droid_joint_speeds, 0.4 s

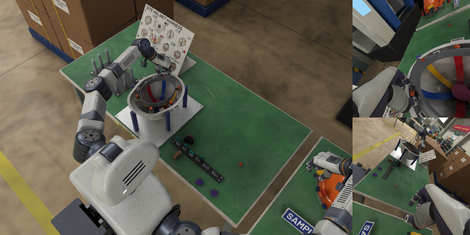R joints 92 55 -81 57 122 -91 -76, 599 -400 1093, 0 0 -100, 17 99 0, 11, tips 15 28 125, 16 65 125, 6 44 74, -10 41 66, -22 39 59. L joints 64 50 -50 48 97 -72 -61, 657 450 953, 2 -2 -100, -67 74 -2, 8, tips 16 -30 124, 16 -62 125, 7 -44 66, -10 -42 58, -21 -41 52. Torso joints 728. Base. Camera -75 -325 2113, 41 39 -83, 68 -73 0

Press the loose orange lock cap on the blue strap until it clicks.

[0.00, 0.00, 0.00, 0.00, 0.00, 0.00, 0.00, 0.88, 0.000, 0.000, 0.000, 0.000, 0.000, 0.000, 0.000, 0.000, 0.000, 0.000, 0.000, 0.000, 0.000, 0.000, 0.000, 0.05, 0.00, -0.01, 0.00, -0.03, -0.04, 0.03, 0.90, 0.000, 0.000, 0.000, -0.001, -0.006, 0.000, 0.000, 0.005, 0.013, 0.000, 0.005, 0.008, 0.001, 0.004, 0.014, 0.000, 0.000, 0.000, 0.000]
